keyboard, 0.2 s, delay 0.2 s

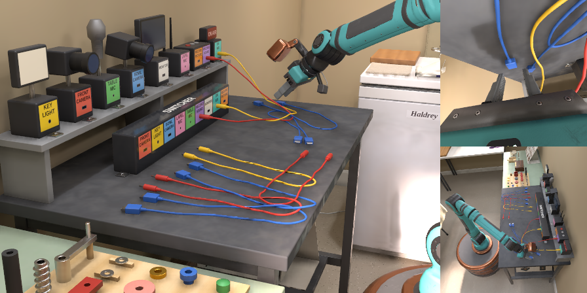R 200 424 1781, -55 72 42, -61 0 -79, 38. Camera 463, 0 32 95, 100 -1 0

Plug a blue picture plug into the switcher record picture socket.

> f1
